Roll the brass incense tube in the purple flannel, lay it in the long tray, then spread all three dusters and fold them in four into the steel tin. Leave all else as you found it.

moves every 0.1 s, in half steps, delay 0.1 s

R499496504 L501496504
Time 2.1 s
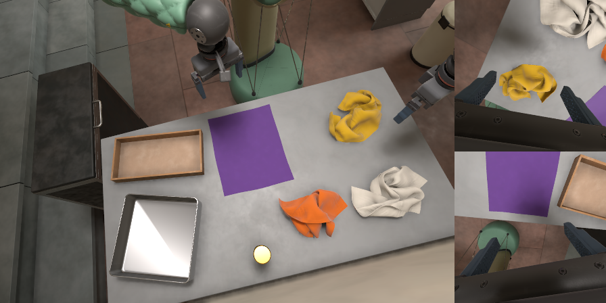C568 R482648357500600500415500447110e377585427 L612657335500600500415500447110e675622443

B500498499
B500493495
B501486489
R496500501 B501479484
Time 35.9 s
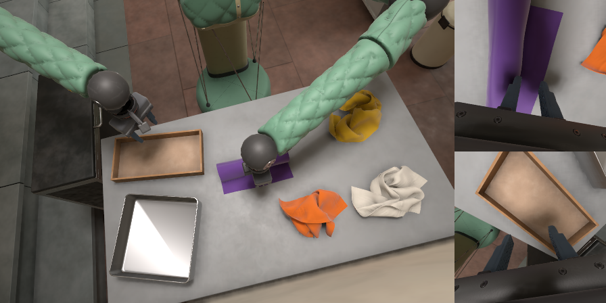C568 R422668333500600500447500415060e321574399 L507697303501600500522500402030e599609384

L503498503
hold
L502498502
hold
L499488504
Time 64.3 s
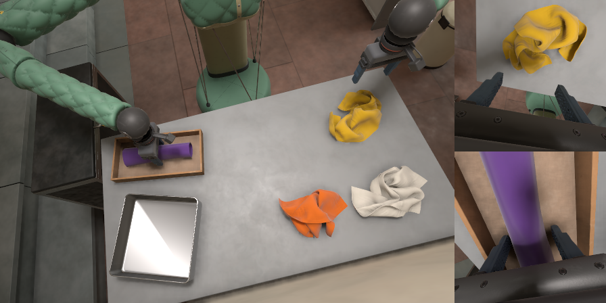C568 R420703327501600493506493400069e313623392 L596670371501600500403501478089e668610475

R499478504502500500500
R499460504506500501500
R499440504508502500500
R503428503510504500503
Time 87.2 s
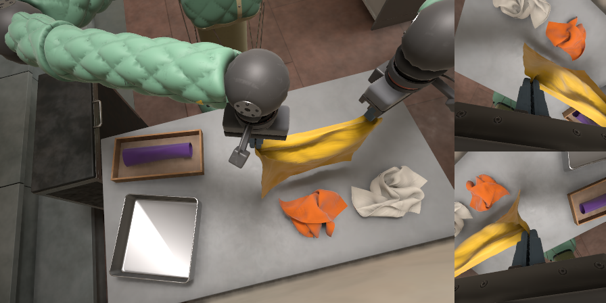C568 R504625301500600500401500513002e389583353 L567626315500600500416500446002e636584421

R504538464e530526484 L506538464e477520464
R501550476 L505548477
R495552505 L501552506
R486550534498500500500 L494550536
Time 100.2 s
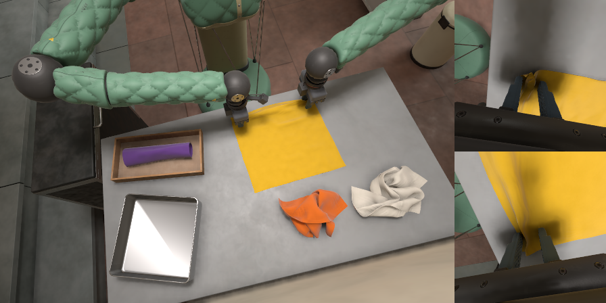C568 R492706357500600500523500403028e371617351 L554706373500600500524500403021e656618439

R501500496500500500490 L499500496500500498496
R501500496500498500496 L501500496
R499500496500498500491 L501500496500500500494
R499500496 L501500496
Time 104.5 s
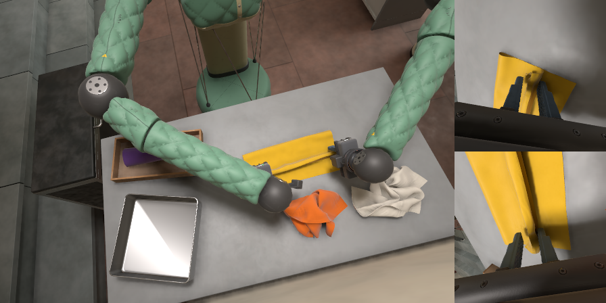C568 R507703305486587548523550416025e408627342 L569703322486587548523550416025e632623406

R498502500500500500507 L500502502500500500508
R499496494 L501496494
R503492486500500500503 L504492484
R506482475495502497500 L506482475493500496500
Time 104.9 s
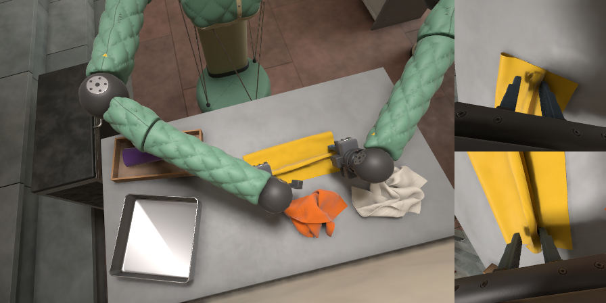C568 R507703305486587548523550416032e409627342 L569703322486587548522550416032e632623406

R507474469485500495500 L507472469485500495500
R507464471479500493500 L507464471479500493500
R505460477475500492500e509476498 L505462477477500493500
R505460479473500492500e498472502 L505460479473500492500
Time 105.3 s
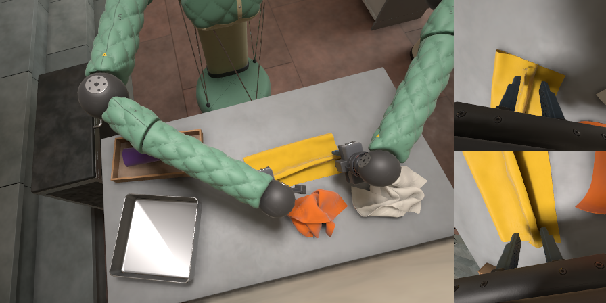C568 R509699298489591541524542413034e409624342 L571699315489591541524542412032e631620406

R503460478471500493500 L502460480471500491500
R503468486477500495500 L501466486477500495500
R501476494487500495500 L501476494486500497500
R498488498495500497500 L500488498492500498500
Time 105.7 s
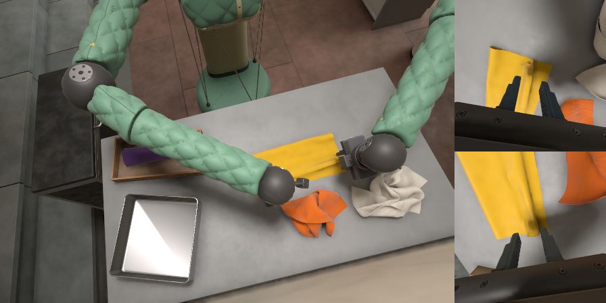C568 R510691294493597523526524406034e404616343 L572691311494597523525524406032e634614409

hold
R498498502
hold
R499498506498500500497 L495496505500500500497
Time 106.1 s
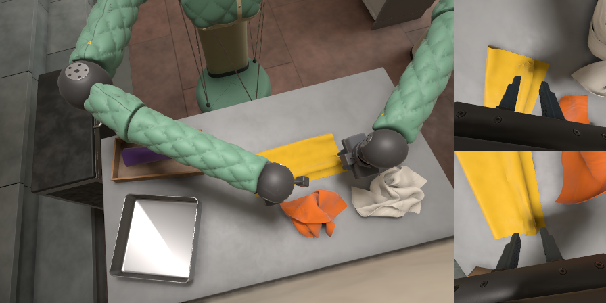C568 R510690293494598520526521406034e403615343 L572690311495598520526521406032e635613410

R498498520494500499500 L484498517495500497497
R500500537488500497500 L473500531489500495500
R501506551481500494492e479496503 L461504545482500496495e513498513
R504512556477500493488 L456510550479500495489e513496515
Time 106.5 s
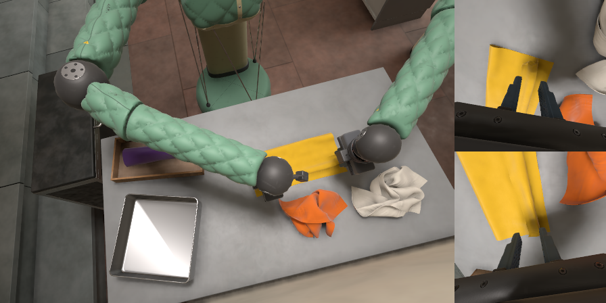C568 R510691297495599516526517405031e400615344 L570691314496599516526517405029e637613412

R502520548475502492500 L459520544475500492500
R502528535477500493496 L470526532477500493496
R499534520481500494500 L481532518480502496500
R500536510486500497500 L490536510484502496500
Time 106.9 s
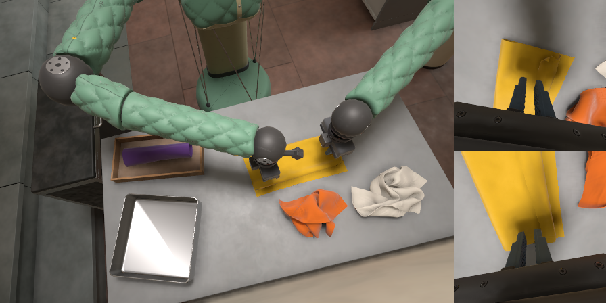C568 R511695307500600499526499404015e393612345 L562695322501600499526499404014e641611417

R499532504492500498500 L497534505
R497524503 L497526503
R498520502e511516496 L498520502
R498516502 L498516502
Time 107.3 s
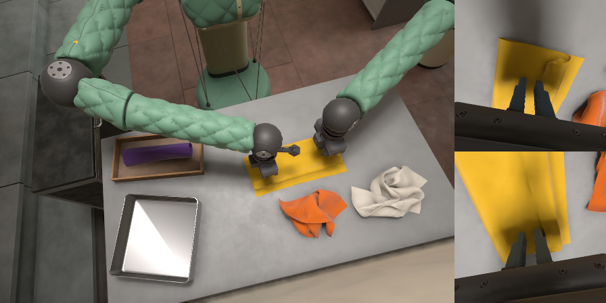C568 R511702308502600492526492404015e392615345 L561702323502600493525492404014e642614418

R498512502 L500512502
R498508502 L500508502
hold
R498500502500500500497 L498500502
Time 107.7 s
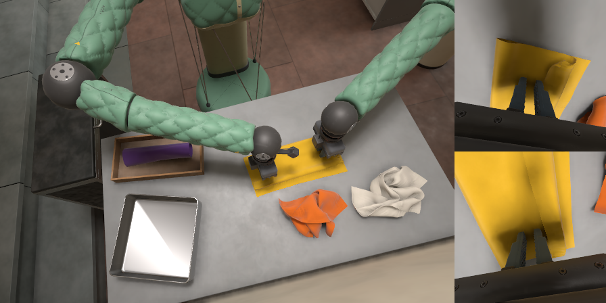C568 R511706308502600492526492404015e392616345 L561706323502600493525492404014e642616418

R498500502500500500496 L498498502498500500497
R500500502500500500508 L498498502498500500496
L498500502500500500509
R498498502500500500503
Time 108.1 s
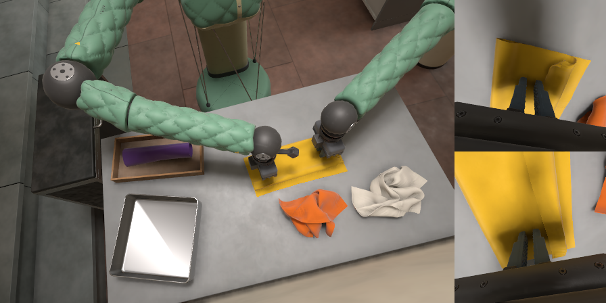C568 R511706308502600492526492404011e393616345 L561706324502600492525491404011e642616418

hold
hold
hold
R501500496502500500510 L501498494502500500511
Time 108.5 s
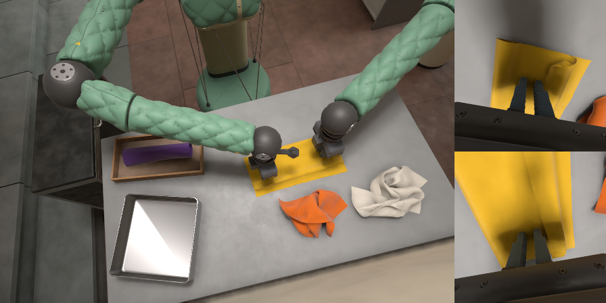C568 R511706308502600492526492404014e393616345 L561706323502600492525492404013e642616418

R503498488506500501520 L503498488506500501521
R503500486506500501500 L501500486506500501500
R501500488504500501509 L501498488504500501510
R500498490 L500498490502500500500
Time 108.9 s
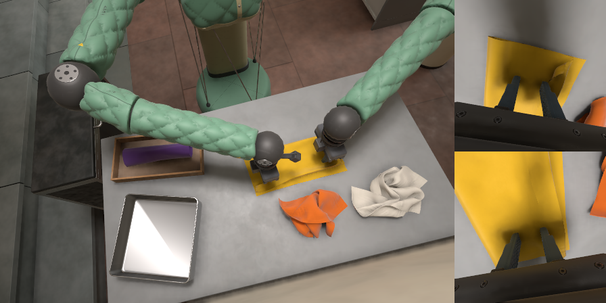C568 R512706306501600496526496404042e395617344 L562706321501600496526496403043e641616416

R500498490502500500510 L500498490502500500510
R500498490 L500498490
R500500490500500500510 L500498490500500498510
R500498490 L502498490
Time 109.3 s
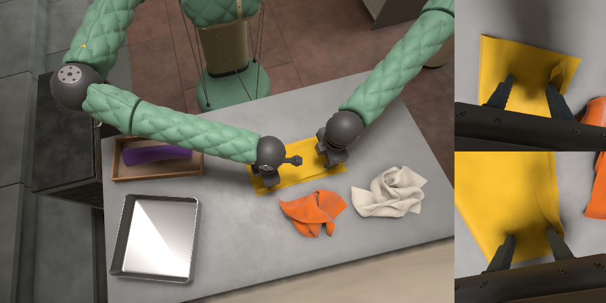C568 R513706303500600497526497404062e396618344 L562706319501600497526497403063e640617415

R500498490500500500509 L503498488500500500511
R502498490 L503498488
R502498490500500500510 L501498488500500500510
R502498490 L500498490
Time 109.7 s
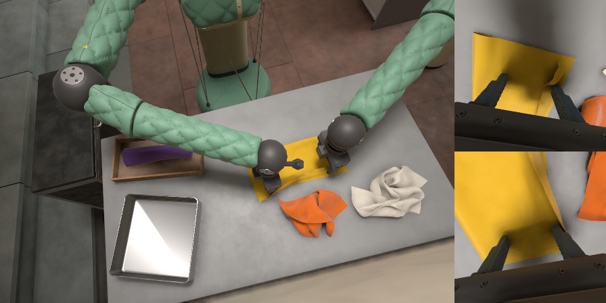C568 R513706301500600498526498404081e397619344 L563706316501600498526498403084e639617414

R500498490500500500509 L500498490500500500510
R500498492 L500498492
R499498496e515508497 L499498494
R498498498e515506497
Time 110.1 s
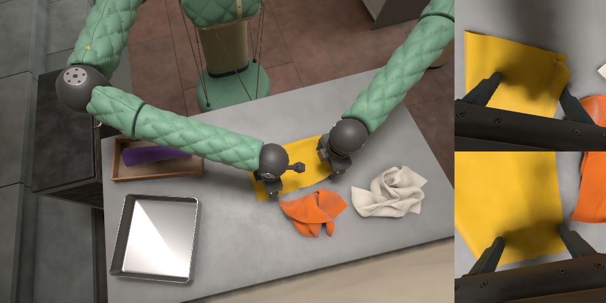C568 R514706299500600499526499404092e399619343 L564706314500600499526499403096e638617412

hold
hold
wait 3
R498476502500502498500 L498472502500500500500
R498454502502504498497 L498448502502502500500
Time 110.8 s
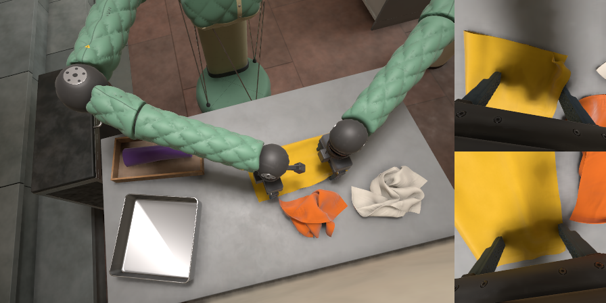C568 R514706299500600499526499404092e399619343 L564706314501600499526499403096e637617412

R499446504502510500500 L502434502502514500500e491476494
R501454506500518500500e515484499 L507436506500526500500
R505464507500524500500 L517440506500532500500
R506468508500528500500 L527450508500534498500
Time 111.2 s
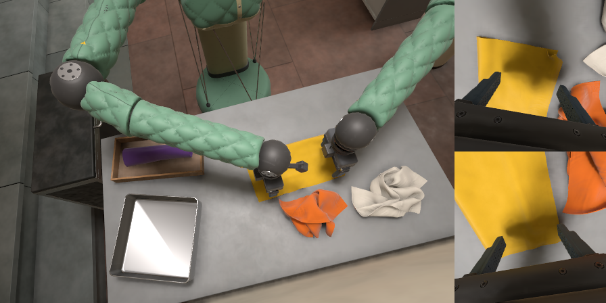C568 R514697299500600500519500402089e398614344 L565695314500600500516500401096e638611414

R509478512500530500500 L535458508500536498500
R511478513500530500496 L538462506500536500500
R513480513500530500500 L537466508500536500500
R513482515500532500495 L535470508500536500500
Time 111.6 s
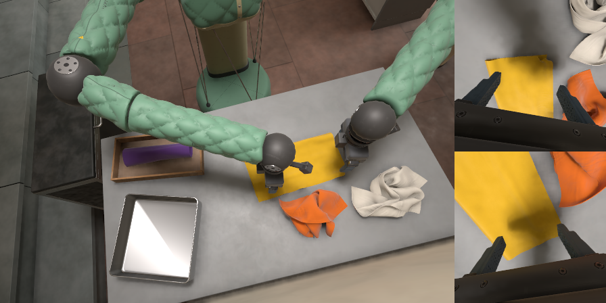C568 R516692301500600500498500400088e399611344 L572686315500600500490500400096e642609419

R514486518500532500500e525496497 L529472507500536500500
R515488516500530500500 L523474505500536498500
R517492514500530500500 L520474504500536498500
R515494514500530500496 L518476504500536500500
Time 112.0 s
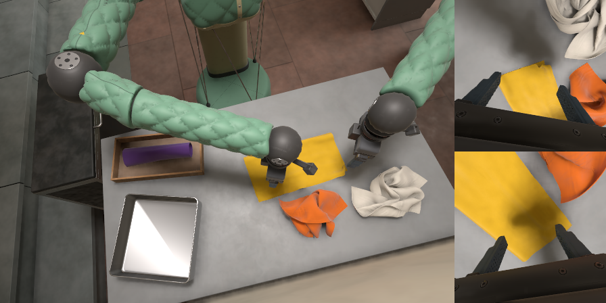C568 R520689304500600500475500403083e402608344 L578680316500600500464500407096e645608423

R514496511500530500500 L518478504502536500500
R514496511500530498500 L520478504502538500500
R514498511500530498500e528506496 L518478502500536500500e497500495
R516498512500530500500 L518478502500536500500e497500495
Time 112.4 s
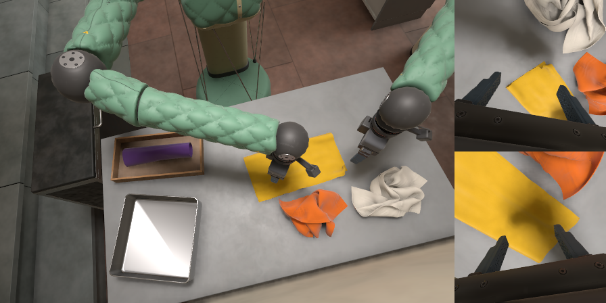C568 R523689306500600500454500411079e405608344 L583676317500600500441500420096e647608426

R518496512500530500500 L516478504500536500500e497502495
R516498512500530500496 L518480504500536500500e497504495
R514498511500530500500 L516480502500536498500
R516498512500530500495 L514482501500536498500
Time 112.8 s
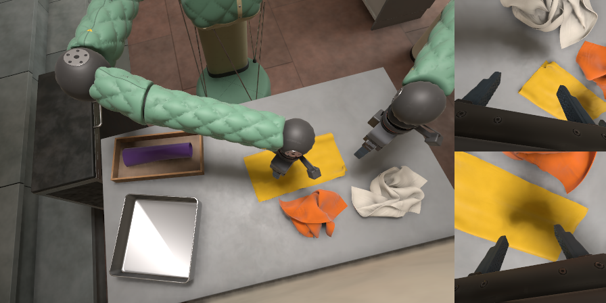C568 R527689308500600500436500423079e408607344 L587673317500600500421500438096e648606428

R518500510500530500500 L512484501500536500500
R518502510500532500500 L512484501500536500500
R518502512500530500500e531510497 L512486501500534500500
R518502512498530500500e529506498 L510488500500536500500
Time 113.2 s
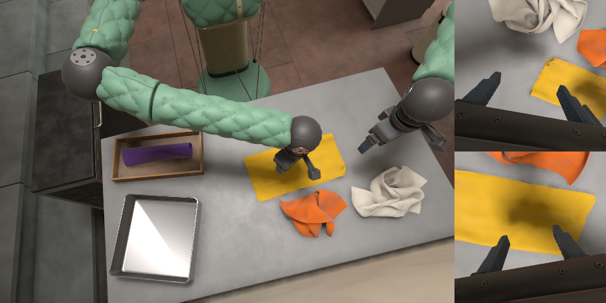C568 R531690310500600500420500440074e412607343 L590670317500600500408500461096e649606429

R518504510498530500497e533510497 L508490500500536500500
R518506510500530500500e533514497 L508490500500536500500
R516504510500526498500e531514497 L506492499500532500500
R516504510500524498500e527514498 L504494499500528500500
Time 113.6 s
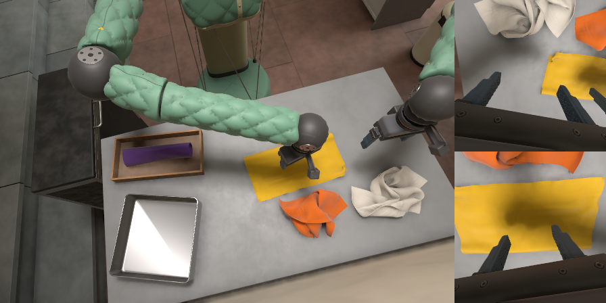C568 R536691312499600500409499459071e416606343 L593668316500600500401500486096e649606430

R513502507500518500500 L500496498498522500500
R507502506500512500500 L500496500498514500500
L500496502500508500500
hold
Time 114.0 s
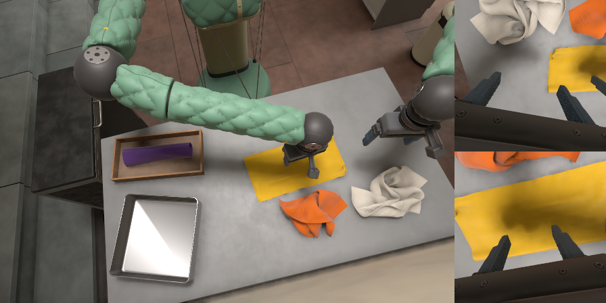C568 R539693313500600500404500472071e419606343 L594668316500600500400500503096e650607430

R498496502
hold
R498498502
R498510502
R498522500
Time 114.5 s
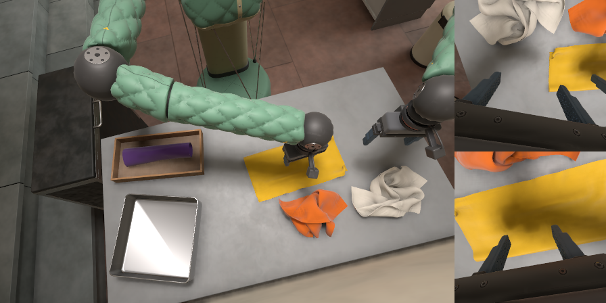C568 R539693313500600500404500472071e419606343 L594668316500600500400500504096e650607430

R496536499
R496544499
R496538501e515530497
R498524502
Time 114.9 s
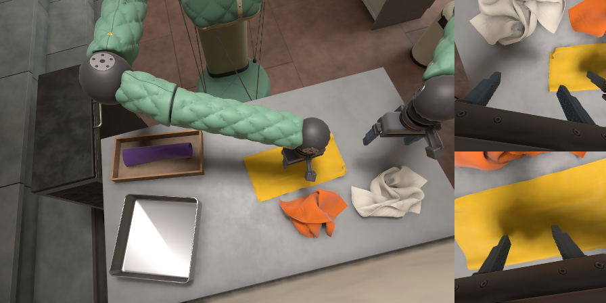C568 R538700313500600500404500472071e420611343 L594668316500600500400500504096e650607430

R498514502
R497512503
R498510502
R498506502
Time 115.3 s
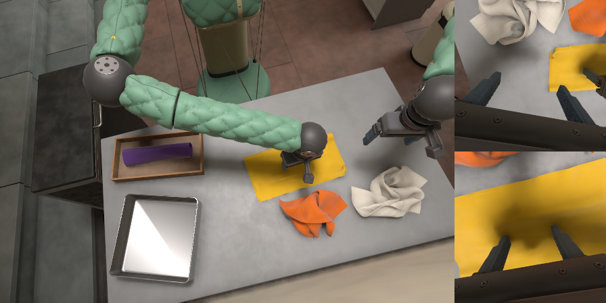C568 R538705313500600500404500472071e420613342 L594668316500600500400500504096e650607430

hold
R498498502500502500490
R500500502500502500490
R500500502500500500490
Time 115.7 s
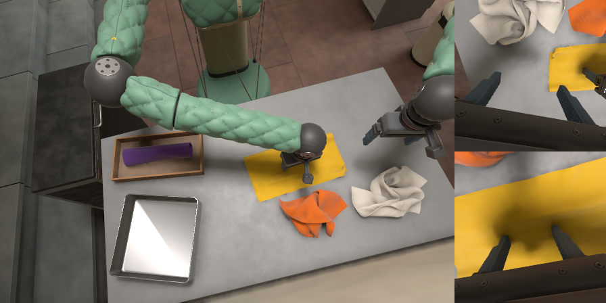C568 R538706313500600500404500473071e420613342 L594668316500600500400500504096e650607430

hold
hold
R498498502500500500493
hold
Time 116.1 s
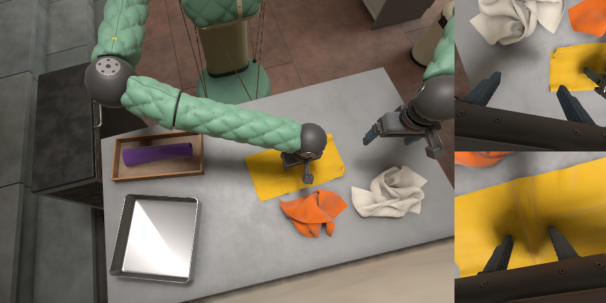C568 R538706313500600500404500473061e421613342 L594668316500600500400500504096e650607430

R498500502500500500492
hold
R497498503498500500493
hold
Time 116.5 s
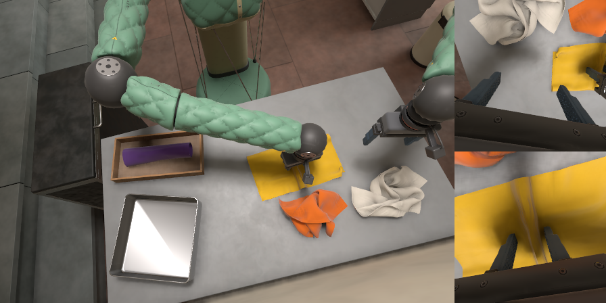C568 R538706313500600500404500473046e421613342 L594668316500600500400500504096e650607430

R498500502500500500500
hold
R498498502500500500492
hold
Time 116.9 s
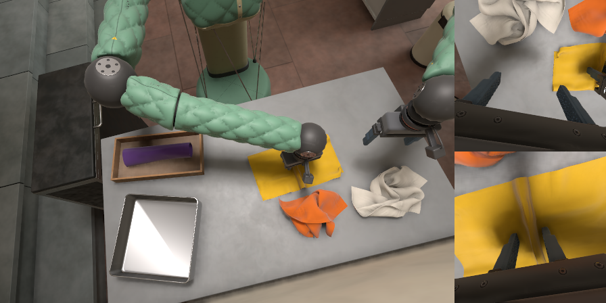C568 R538706313500600500404500473040e421613342 L594668316500600500400500504096e650607430

hold
hold
R498498502500500500493
hold
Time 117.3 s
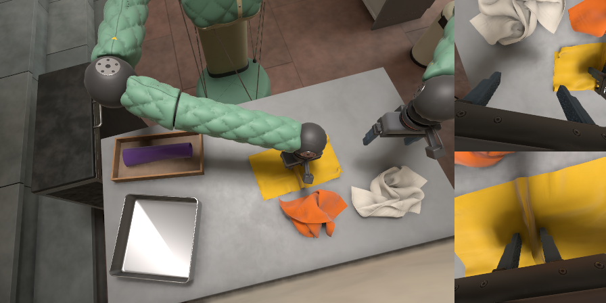C568 R538706313500600500404500473026e421613342 L594668316500600500400500504096e650607430

hold
hold
R498500502500500500492
hold
hold
